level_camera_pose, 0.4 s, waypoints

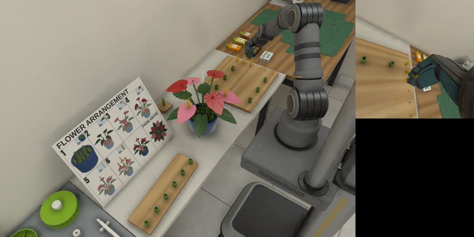R 291 846 1168, 2 100 1, -25 -1 97, 3, tips 13 30 104, 18 44 105, 3 47 105. Base. Camera 980, -5 74 67, 100 7 0
R573712542502600501475499597003t500500500i500500500m500500500 B500500500

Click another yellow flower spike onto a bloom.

R547698524503600502443500582000t500507498i499497499m500497499
